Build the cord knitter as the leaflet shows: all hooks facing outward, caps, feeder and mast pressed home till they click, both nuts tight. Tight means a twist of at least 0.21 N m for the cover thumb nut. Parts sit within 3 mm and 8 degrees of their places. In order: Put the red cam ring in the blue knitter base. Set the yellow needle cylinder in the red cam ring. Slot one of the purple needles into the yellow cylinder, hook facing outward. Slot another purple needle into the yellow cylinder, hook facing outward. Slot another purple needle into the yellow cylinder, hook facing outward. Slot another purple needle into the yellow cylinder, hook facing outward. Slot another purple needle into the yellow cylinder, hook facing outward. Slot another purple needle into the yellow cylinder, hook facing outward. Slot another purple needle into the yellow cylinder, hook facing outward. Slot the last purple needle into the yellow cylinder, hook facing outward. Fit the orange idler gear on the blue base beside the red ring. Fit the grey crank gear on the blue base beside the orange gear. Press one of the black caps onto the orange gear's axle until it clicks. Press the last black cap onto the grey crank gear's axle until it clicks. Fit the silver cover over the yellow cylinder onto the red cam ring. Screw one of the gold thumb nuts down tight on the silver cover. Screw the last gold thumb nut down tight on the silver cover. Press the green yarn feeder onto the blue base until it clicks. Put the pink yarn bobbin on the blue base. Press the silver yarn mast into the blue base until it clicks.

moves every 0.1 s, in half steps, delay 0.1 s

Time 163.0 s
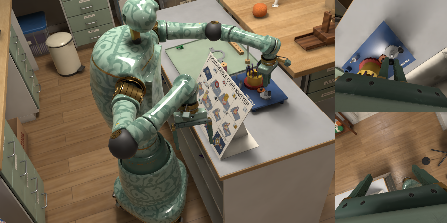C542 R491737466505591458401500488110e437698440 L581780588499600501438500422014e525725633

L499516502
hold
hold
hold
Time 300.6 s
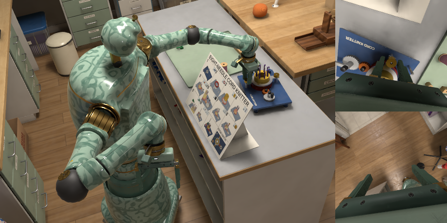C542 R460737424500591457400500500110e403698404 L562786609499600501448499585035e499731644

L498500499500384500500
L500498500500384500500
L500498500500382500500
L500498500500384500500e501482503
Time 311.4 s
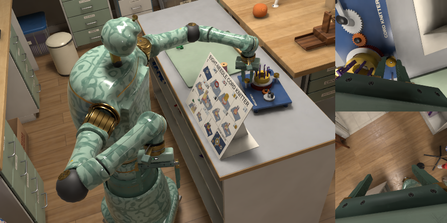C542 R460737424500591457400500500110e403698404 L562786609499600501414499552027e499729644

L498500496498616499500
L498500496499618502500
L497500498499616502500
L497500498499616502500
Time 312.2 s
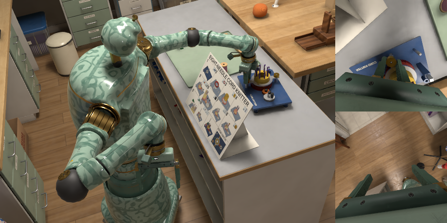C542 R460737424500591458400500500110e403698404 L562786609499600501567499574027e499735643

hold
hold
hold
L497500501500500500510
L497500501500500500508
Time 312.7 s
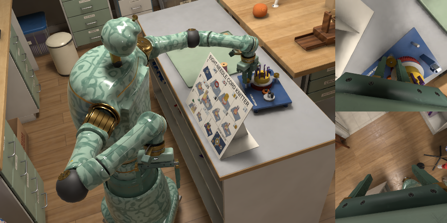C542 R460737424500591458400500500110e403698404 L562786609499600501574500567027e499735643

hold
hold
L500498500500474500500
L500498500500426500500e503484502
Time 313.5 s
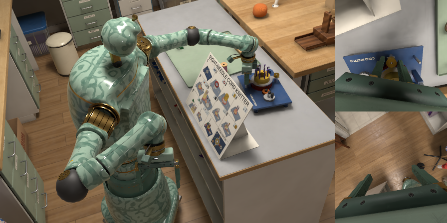C542 R460737424500591457400500500110e403698404 L562786609499600501502499600035e499732643

L500498500500384500500
L498498499500386500500
L500498500501382498500
L500500500500384500500
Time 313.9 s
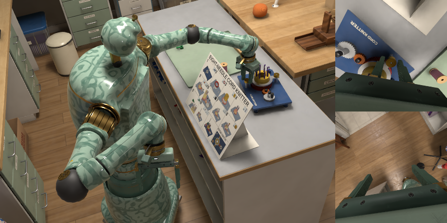C542 R460737424500591457400500500110e403698404 L562786609499600500423499563035e499729644

L500500500500386500500
L500498500500384500500
L498498499500382500500
L500498500500384500500e501482503
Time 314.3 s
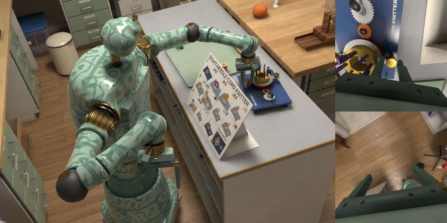C542 R460737424500591457400500500110e403698404 L562786609500600500402500479035e499727644

L499498502500384500500
L499498502500384500500
L500498500500384500500
L500498500500384500500
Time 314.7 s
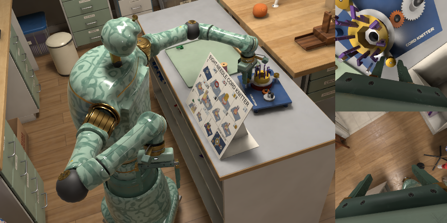C542 R460737424500591458400500500110e403698404 L562786609500600501455501411035e500724645

L498498499500384500500
L498500499500384500500
L500498500500384500500
L499498502500386500500
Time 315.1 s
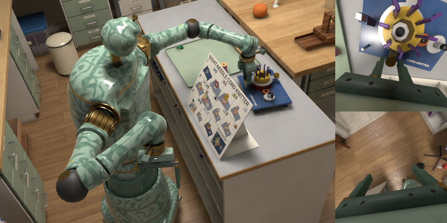C542 R460737424500591457400500500110e403698404 L562786609500600501542501409035e500722644

L499498502501384498500
L497500501501382498500e503482499
L498498499498412499500
L500498500498458499500
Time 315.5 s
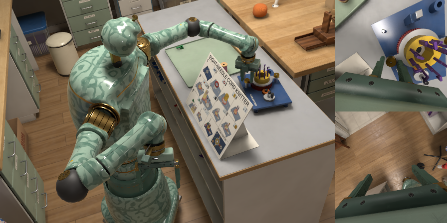C542 R460737424500591457400500500110e403698404 L562786609499600502596501473035e500719644

hold
L500500500500500500500
hold
L498498499500500500478
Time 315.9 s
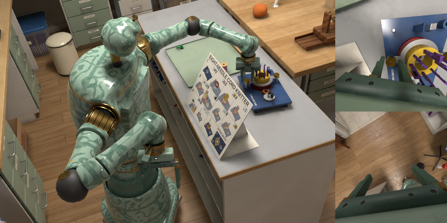C542 R460737424500591457400500500110e403698404 L562786609500600501598501483035e500719644

hold
hold
hold
L500498500500526500500
L500498500500572500500
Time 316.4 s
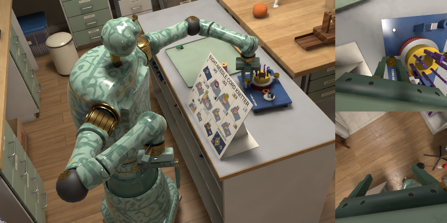C542 R460737424500591458400500500110e403698404 L562786609499600501598501480027e500719644

L500498500500600500500
L500498500500610500500
L502498501500612500500
L502498501500612500500
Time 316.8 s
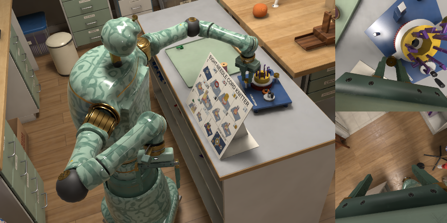C542 R460737424500591458400500500110e403698404 L562786609500600501557501418027e500722645

L503498499500610500500
L503498499500612500500
L501500498500610500500
L501500498500610500500
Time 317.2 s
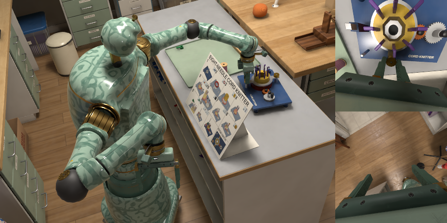C542 R460736424500591457400500500110e403698404 L562786609500600501476501403027e499725645

L502500497500612500500e501504498
L502500497500612500500
L502500497500586500500
L500500496500540500500
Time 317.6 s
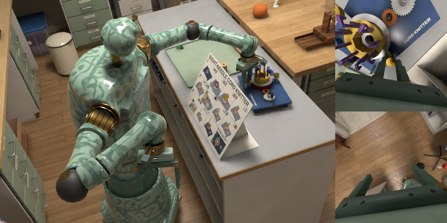C542 R460737424500591457400500500110e403698404 L562786610500600501412500452027e499726645

hold
hold
L500500496497534501500
L500500496497564501500
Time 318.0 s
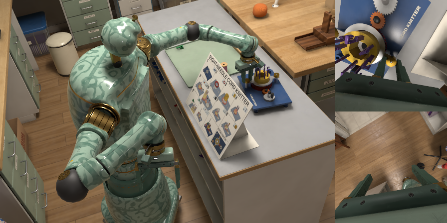C542 R460736424500591457400500500110e403698404 L562786610500600501407500464027e499727645

L500500496498546499500
L500500496500516500500
hold
hold
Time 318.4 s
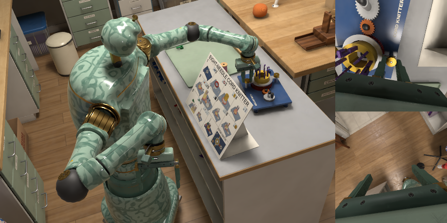C542 R460736424500591457400500500110e403698404 L562786610499600501400500492027e499727644

L500500496497534501500
L500500496497562501500
L499500495500544500500
L499500495500516500500
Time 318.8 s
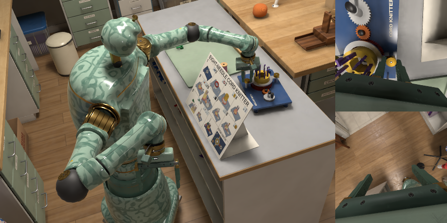C542 R460736424500591457400500500110e403698404 L562786610499600501402499519027e499728644

hold
hold
L498500496497534501500
L498500496497564501500
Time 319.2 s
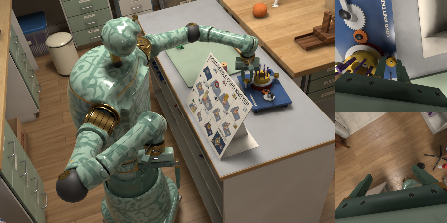C542 R460736424500591457400500500110e403698404 L562786610500600501404499526027e499729644

L498500496499546502500
hold
hold
L498500496500534500500
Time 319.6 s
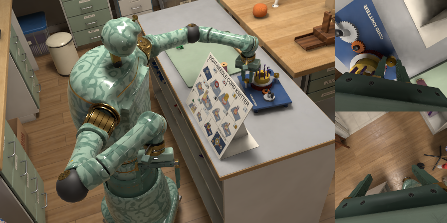C542 R460737424500591457400500500110e403698404 L562786609499600501414499552027e499729644

L498500496499564502500
L498500496499546502500
hold
hold
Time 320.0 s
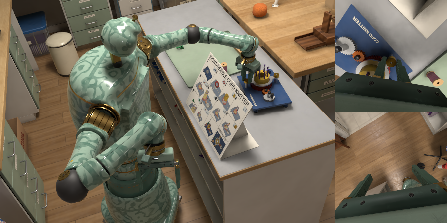C542 R460737424500591458400500500110e403698404 L562786609499600501434498575027e499731644

L500500500500536500500
L500500500500566500500
L500500500500546500500
hold
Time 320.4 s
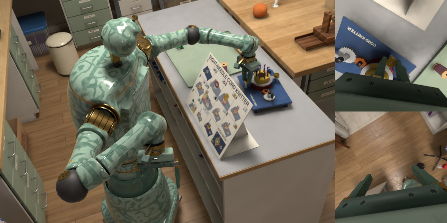C542 R460737424500591458400500500110e403698404 L562786609499600501458498591025e499732643

hold
hold
L500500500498520499500
L500500500498536499500
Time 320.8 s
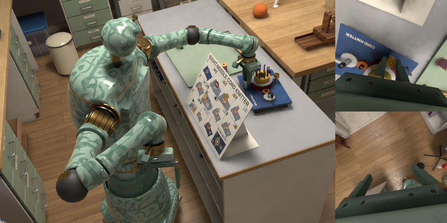C542 R460737424500591458400500500110e403698404 L562786609499600501462498593025e499732644

L500500500500528500500
hold
hold
L498500499500504500510
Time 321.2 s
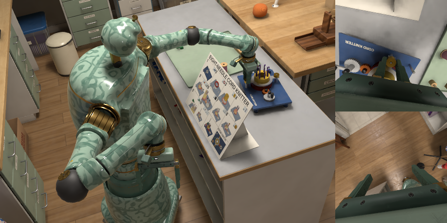C542 R460737424500591458400500500110e403698404 L562786609499600501476499597025e499732643

hold
L500498500
hold
hold
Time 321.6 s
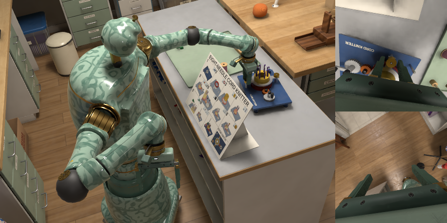C542 R460737424500591458400500500110e403698404 L562786609499600501478499597035e499732643

hold
L495480504500496500500
L490462513500492500500e493474517
L473464538500484500500
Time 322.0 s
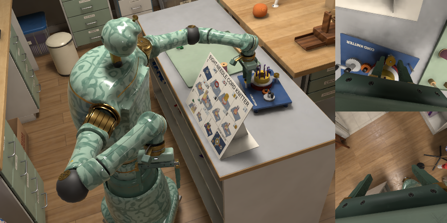C542 R460737424500591458400500500110e403698404 L561782610499600501475499597035e498729645

L455476566500472500500
L441486586500456500500
L433492600497442501500
L427498606497430501500
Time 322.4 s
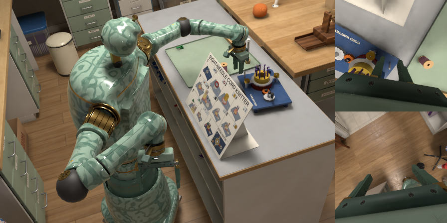C542 R460737424500591458400500500110e403698404 L549778628499600500445499584035e484724660

L429500602499424502497
L429502602499418502500
L434504598499418502500
L436506595500416500500
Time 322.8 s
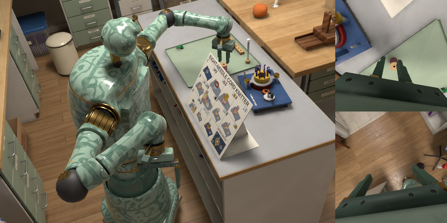C542 R460737424500591458400500500110e403698404 L534779650500600499407500538032e465716671

L438508591502416501500
L439508589499418502500
L441508586500418500500
L443508587502418501500e446474506
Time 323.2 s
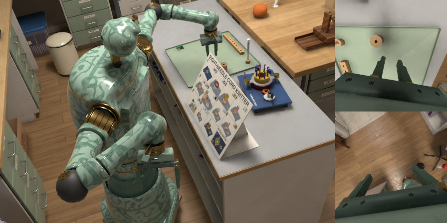C542 R460737424500591458400500500110e403698404 L521781670500600499404500474032e450708674

L442508589500418500500e454480503
L439510589500418500500e458480501
L436514590499420502500
L436514595500420500500
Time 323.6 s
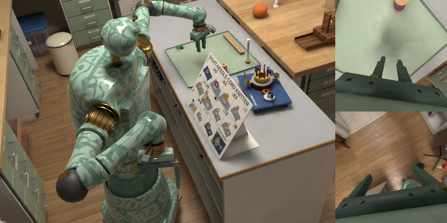C542 R460737424500591458400500500110e403698404 L507784690500600499438500422032e441704674

L433516600502418501500
L432520601502424501500
L431522603500430500500
L431526599500438500500
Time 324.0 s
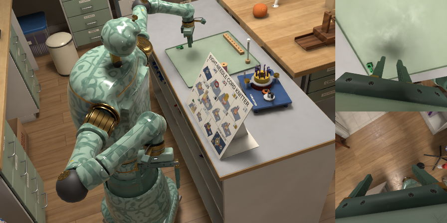C542 R460737424500591458400500500110e403698404 L492788713500600500493500400032e439703674

L439530589502450501500
L456532564502468501500
L473530542502482501500
L489518519
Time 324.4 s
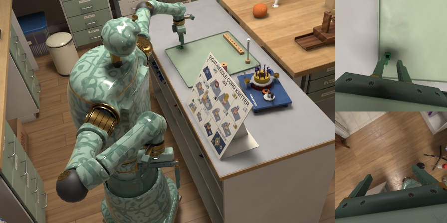C542 R460737424500591458400500500110e403698404 L482795728500600500521500402032e444709675

hold
L498500499500500500500
hold
hold
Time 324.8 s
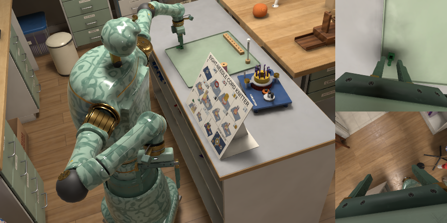C542 R460737424500591457400500500110e403698404 L482796729500600500522500402032e444709675

hold
hold
L500520500502500501496
L502540501
L503540499
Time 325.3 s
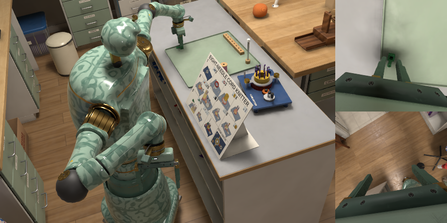C542 R460737424500591458400500500110e403698404 L482800729499600501522501402028e446712675

L500530500
L498516499
L500504500
hold
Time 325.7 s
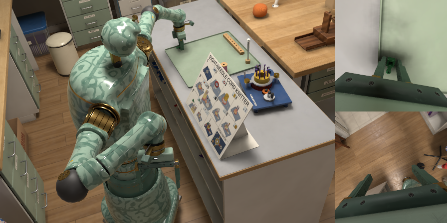C542 R460737424500591458400500500110e403698404 L482804728499600501522501402028e448714675

L500500500500500500482
hold
hold
hold
hold
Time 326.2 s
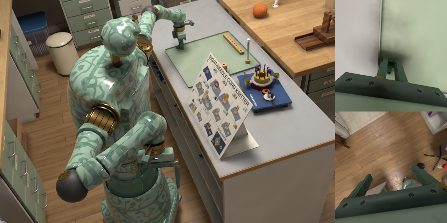C542 R460737424500591457400500500110e403698404 L482804728499600501522501402019e449714675

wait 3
L503480495500498500500
L512460486500494500500
L534452465500490500500
L557452441500484500500
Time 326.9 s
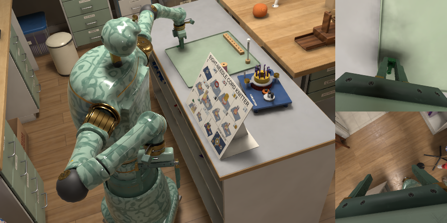C542 R460736424500590457400500500110e403698404 L484799726499600501525501403019e445709675

L573456427500476500500e492474498
L580460417498470499500
L584462415498466499500
L581466415498462499500
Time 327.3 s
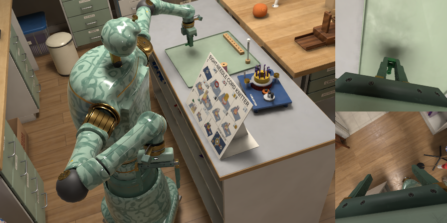C542 R460737424500590457400500500110e403698404 L501789710499600502543502410019e445704674

L582468414497460498500
L584470415498458499500
L584472415497456501500
L585472413498452499500
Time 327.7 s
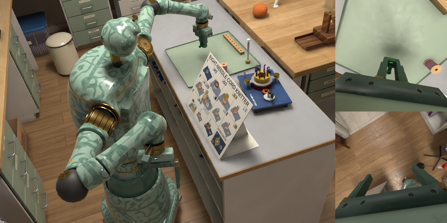C542 R460737424500590457400500500110e403698404 L519782690499600501569501428019e454706673

L583474416498452499500
L584474415498452499500
L585476413500454500500
L585478413500456500500e585554461
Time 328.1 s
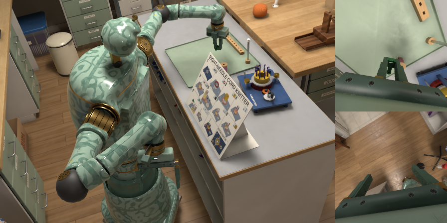C542 R460736424500590457400500500110e403698404 L538776671499600500590501457019e468719669

L587478414500456500500e587544449
L588478412501458498500
L583486412501462498500
L585486413501466498500
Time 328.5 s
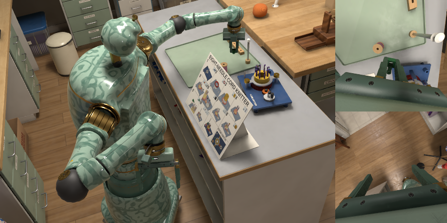C542 R460737424500590457400500500110e403698404 L557772652499600500599501488019e489727656

L584490415500470500500
L577496422501476498500
L558510439501484498500
L536520461501490498500
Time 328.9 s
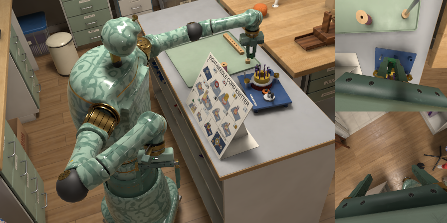C542 R460737424500590457400500500110e403698404 L575770634499600500600501509019e505726636

L519526483
L505528499
L499518502
hold
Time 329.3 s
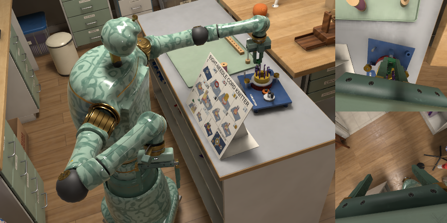C542 R460737424500591457400500500110e403698404 L579775630499600501599501512019e507727633

hold
hold
hold
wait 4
L499506502500498500500
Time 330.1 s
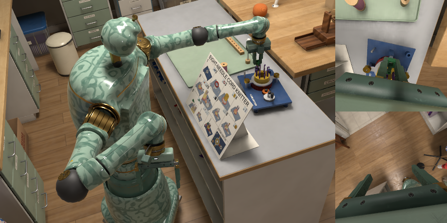C542 R460737424500591458400500500110e403698404 L579776630499600501599500512019e507727633

L499514502
L499514502
L499510502
L497506501
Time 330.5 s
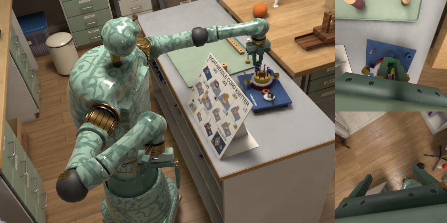C542 R460737424500591458400500500110e403698404 L578778631499600501599501513019e507728633

hold
L500498500
L500498500
hold
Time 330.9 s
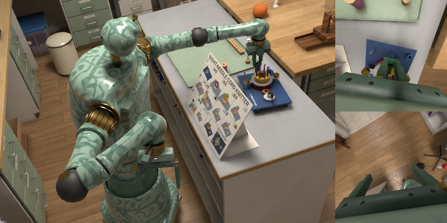C542 R460737424500591458400500500110e403698404 L578779631499600501599501513019e506729633

hold
L500510500
L499518502
L499518502
L500516500
